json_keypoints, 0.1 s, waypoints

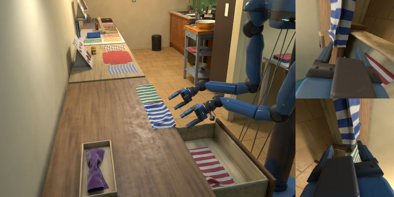R 524 -312 812, 88 0 -48, 48 0 88, 78. L 522 -69 811, 88 0 -48, -48 0 -88, 74. Base. Camera 972 1114 1540, -17 -89 -42, -98 20 -2
{"right": {"points": [418.9, -311.7, 869.0, 500.9, -312.1, 768.6, 547.7, -312.0, 854.5]}, "left": {"points": [417.0, -69.1, 868.4, 499.8, -69.1, 769.8, 544.7, -68.9, 852.0]}, "base": [0.0, 0.0, 0.000]}

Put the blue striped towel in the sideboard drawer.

{"right": {"points": [442.8, -313.0, 858.4, 522.6, -313.1, 756.2, 571.3, -312.9, 841.1]}, "left": {"points": [440.9, -66.8, 858.8, 519.9, -66.7, 756.0, 569.3, -67.0, 840.8]}, "base": [0.1, -0.2, 0.000]}
